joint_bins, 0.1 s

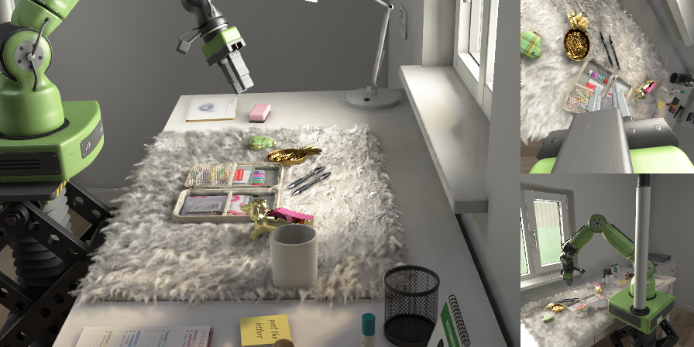R joints -39 41 9 102 40 24 -21, 441 197 211, 44 -28 -85, 58 -63 51, 20. Torso joints 223. Camera 601 -1466 697, -7 92 -39, 100 6 -5

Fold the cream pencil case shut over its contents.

129 140 131 117 130 132 150 54 128
